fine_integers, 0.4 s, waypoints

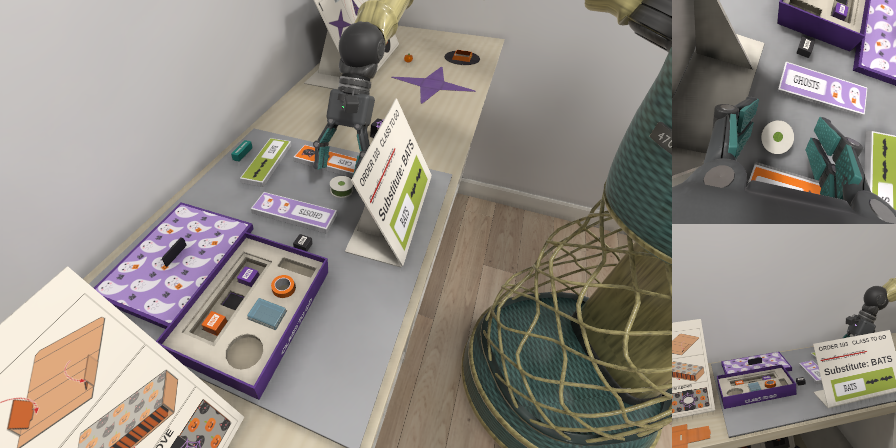R 684 -199 79, 24 43 -87, 88 -48 1, 74. Base. Camera 760 438 561, -7 -70 -71, -99 12 -2
68381,-19947,7925,-24129,-14395,-6445,7383,0,0,0

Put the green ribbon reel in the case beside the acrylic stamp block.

68408,-19891,5484,-24198,-14291,-6462,6484,7,0,4
